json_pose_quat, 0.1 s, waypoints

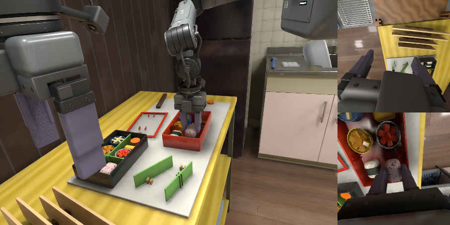R 342 -39 927, 0 0 -100, -99 12 0, 35. L 420 420 1151, 0 0 -100, 90 -43 0, 94. Base. Camera 244 593 1279, 24 -88 -41, -97 -23 -8
{"right": {"position": [0.342, -0.039, 0.927], "rotation": [0.002, 0.662, -0.750, 0.000], "gripper": 0.035}, "left": {"position": [0.420, 0.420, 1.151], "rotation": [0.002, -0.845, -0.535, 0.000], "gripper": 0.094}, "base": [0.000, 0.000, 0.000]}

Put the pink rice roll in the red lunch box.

{"right": {"position": [0.342, -0.038, 0.899], "rotation": [0.001, 0.665, -0.746, 0.000]}, "left": {"position": [0.420, 0.419, 1.151], "rotation": [0.002, -0.846, -0.533, -0.001]}}
